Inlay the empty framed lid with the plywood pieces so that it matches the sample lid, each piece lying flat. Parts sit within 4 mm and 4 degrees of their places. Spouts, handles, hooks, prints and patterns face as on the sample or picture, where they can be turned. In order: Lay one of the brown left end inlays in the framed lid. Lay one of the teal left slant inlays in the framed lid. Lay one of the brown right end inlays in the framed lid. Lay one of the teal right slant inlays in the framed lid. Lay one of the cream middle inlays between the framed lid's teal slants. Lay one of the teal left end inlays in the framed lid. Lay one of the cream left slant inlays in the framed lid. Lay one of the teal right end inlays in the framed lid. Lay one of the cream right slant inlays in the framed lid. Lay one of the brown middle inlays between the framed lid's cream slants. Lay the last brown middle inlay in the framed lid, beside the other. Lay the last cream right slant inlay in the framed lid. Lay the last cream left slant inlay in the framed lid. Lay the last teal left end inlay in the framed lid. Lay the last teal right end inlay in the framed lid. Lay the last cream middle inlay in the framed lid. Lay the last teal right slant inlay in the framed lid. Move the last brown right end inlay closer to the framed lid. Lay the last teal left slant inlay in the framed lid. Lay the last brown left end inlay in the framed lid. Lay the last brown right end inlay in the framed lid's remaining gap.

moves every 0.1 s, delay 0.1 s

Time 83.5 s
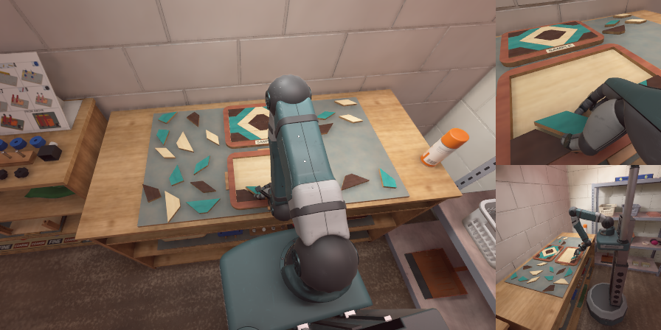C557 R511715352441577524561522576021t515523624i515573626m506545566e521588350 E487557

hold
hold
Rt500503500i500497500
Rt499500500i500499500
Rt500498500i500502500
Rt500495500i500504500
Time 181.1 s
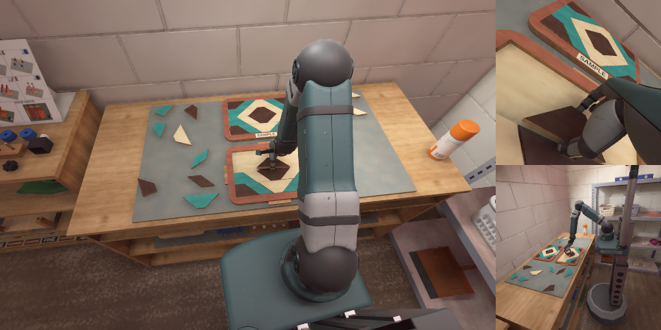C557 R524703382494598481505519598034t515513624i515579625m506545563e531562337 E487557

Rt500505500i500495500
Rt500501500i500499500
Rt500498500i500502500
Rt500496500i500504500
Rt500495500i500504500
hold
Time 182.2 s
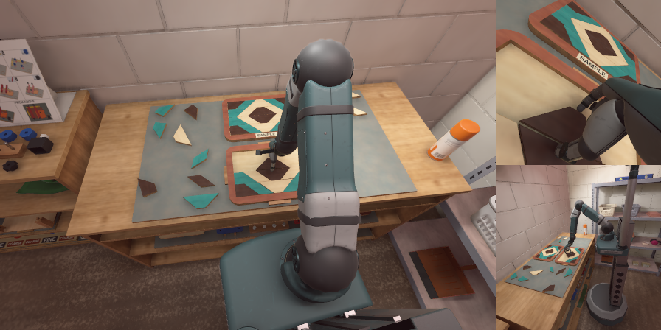C557 R524703382494598481505519598042t515507624i515585625m506544569e531562337 E487557

R500500495
R500500496
hold
R500500499
Ri501500500
hold
R500499501t500488500i501513500m500500501
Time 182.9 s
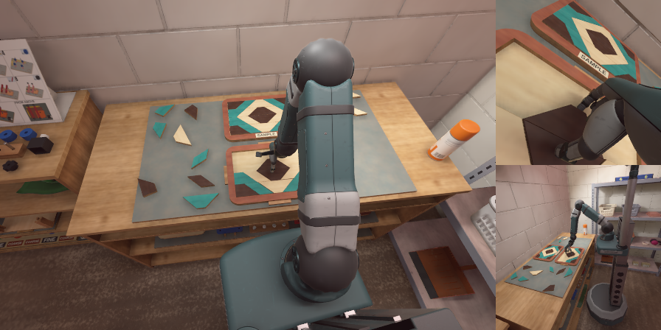C557 R524703380494598481505519598043t515507624i515586625m506544573e531562337 E487557

R500499503t500481499i501523497
R500493503i501521496m500500501
R500482501i500510497
R508474505501500499500i499500500
R522473515503499497500
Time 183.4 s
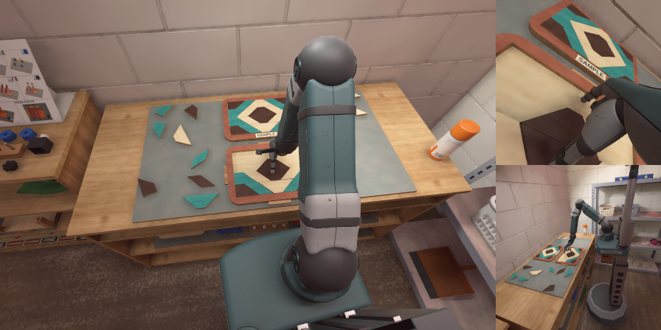C557 R524699381494598481505519598072t515489623i516608622m506544574e531559334 E487557

R534475523504499495500i500497502
R540478528504499495500i500498501
R542481528504498494500
R543483528504498493500
R544484529504497493500
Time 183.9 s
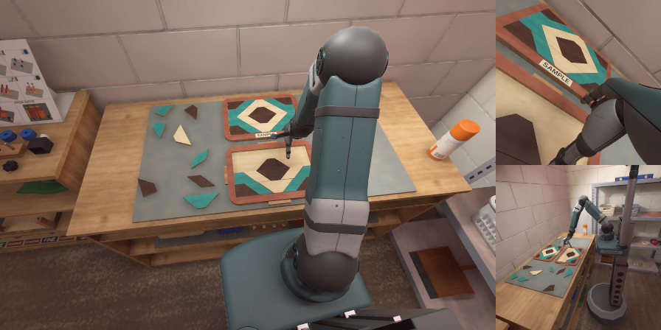C557 R544685395504599488504511599071t515488623i515605624m506544574e541553329 E487557

R544484529504497493500
R544485529504497492500
R544485529504496492500
R544486528503496492500
R544487529503496491500
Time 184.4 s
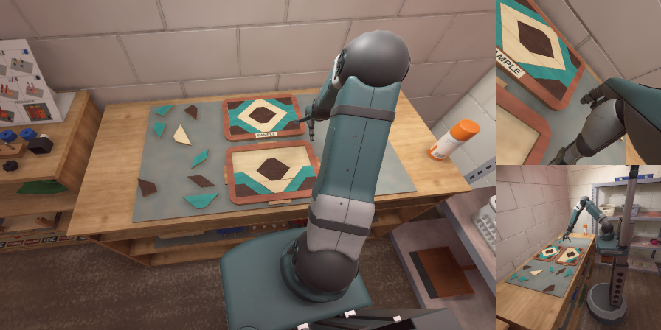C557 R568677411518598496499505600071t515488623i515605624m506544574e550556330 E487557

R544487529503496491500
R543488529503496491500
R543488529503495491500
R544489529502495490500
R544489530502495490500
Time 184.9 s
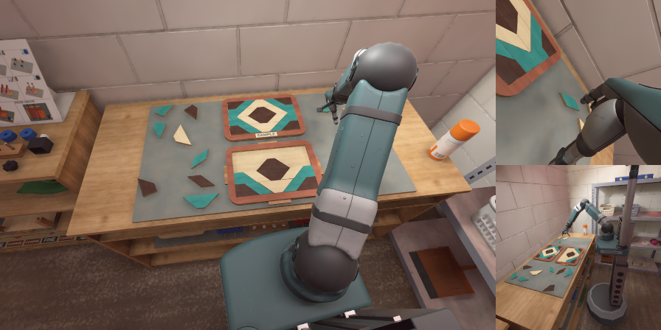C557 R592670428534594502491501600071t515488623i515605624m506544574e558564334 E487557

R544490530502495490500
R544491529502495490500
R543492529502495490500
R543493530502495489500
R543495530502495489500
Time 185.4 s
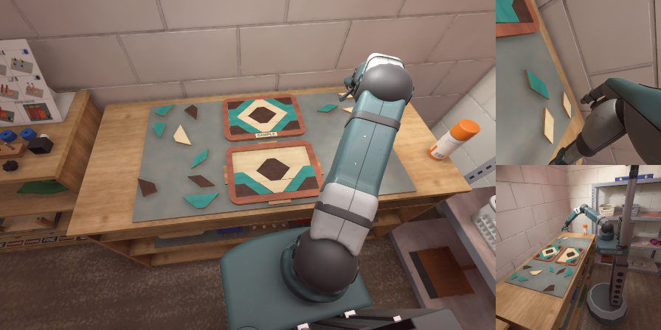C557 R614665442549587507483501599071t515488623i515605624m506544574e565576339 E487557

R540498527501495490500
R533503523501496492500
R521505515501497494500
R509503506
hold
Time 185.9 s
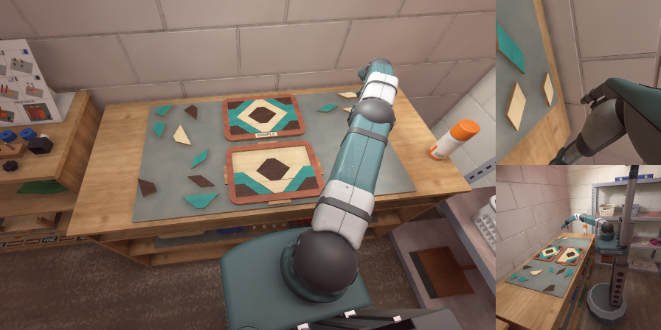C557 R633665455562578512475504597071t515488623i515605624m506544574e572603344 E487557

R500499500
hold
hold
R500502500e500502500
R500506500e500507499
